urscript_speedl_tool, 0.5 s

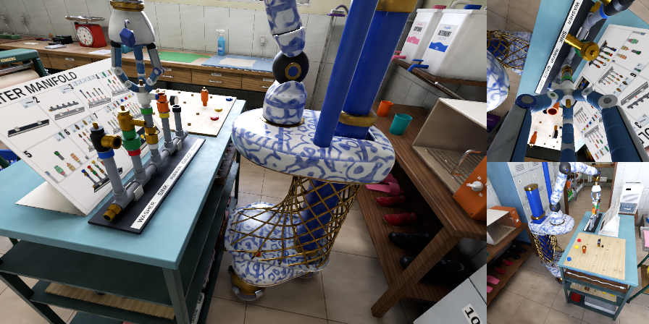R -230 169 535, -5 100 5, -97 -6 23, 16, tips 0 -16 146, 14 8 146, -14 8 147. Base. Camera 1235, 3 58 82, 100 -6 0

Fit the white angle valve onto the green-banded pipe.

speedl(in_tool([0.000, 0.000, 0.000, 0.00, 0.00, 0.00]), a=5)
rq_move(208)
set_thumb([0.002, -0.040, 0.014])
set_index([0.041, 0.028, 0.021])
set_middle([-0.054, 0.029, 0.025])
set_base([0.000, 0.000, 0.000])
